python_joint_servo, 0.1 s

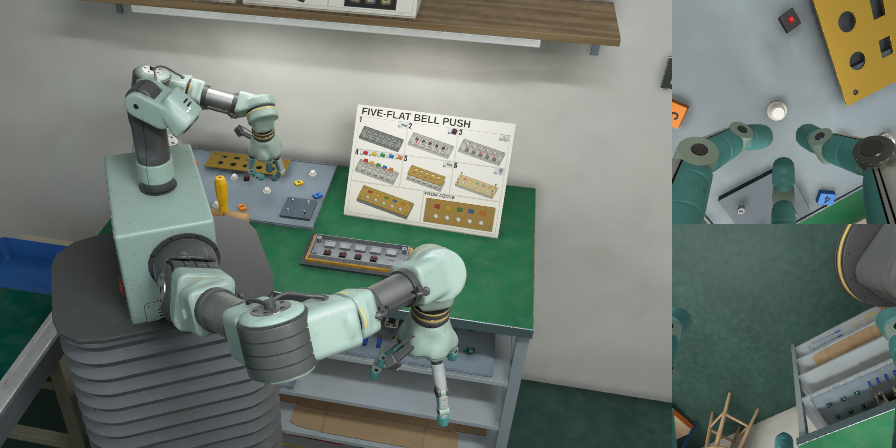R joints -17 118 19 109 -94 98 86, 383 -437 277, 0 0 -100, 0 100 0, 142, tips 0 -82 147, 71 41 147, -71 41 147. L joints 74 91 -88 115 -138 94 66, 341 552 80, 8 23 -97, 38 89 24, 22, tips 0 19 147, 16 -9 147, -16 -10 146. Torso joints 354. Base. Camera -16 -1226 1254, 24 76 -60, 96 -30 0
right.servo_j([-0.293, 2.059, 0.330, 1.905, -1.646, 1.706, 1.505])
right.gripper.move(0.142)
right.move_thumb(0.000, -0.082, 0.147)
right.move_index(0.071, 0.041, 0.147)
right.move_middle(-0.071, 0.041, 0.147)
left.servo_j([1.291, 1.597, -1.530, 2.013, -2.414, 1.646, 1.157])
left.gripper.move(0.022)
left.move_thumb(0.000, 0.019, 0.147)
left.move_index(0.016, -0.009, 0.147)
left.move_middle(-0.016, -0.010, 0.146)
torso.move(0.354)
base.move(0.000, 0.000, 0.000)

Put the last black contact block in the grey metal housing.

right.servo_j([-0.294, 2.060, 0.331, 1.905, -1.647, 1.707, 1.505])
left.servo_j([1.291, 1.718, -1.576, 1.924, -2.355, 1.501, 1.062])
left.move_index(0.016, -0.010, 0.147)
base.move(0.000, 0.000, -0.001)
